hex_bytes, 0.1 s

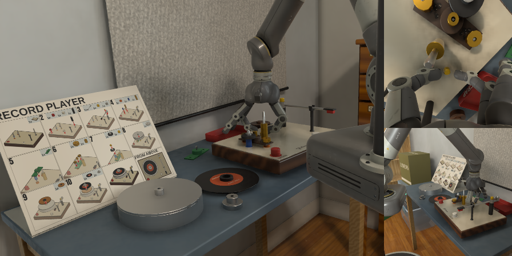R 207 328 1185, -5 100 2, -93 -5 37, 25, tips 0 -26 158, 30 117 163, 0 23 160, -30 112 167. Base. Camera 390, -2 24 97, 100 9 0

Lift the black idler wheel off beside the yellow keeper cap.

8028047FB800800800D528008008008008008008008008008008197EE800800800
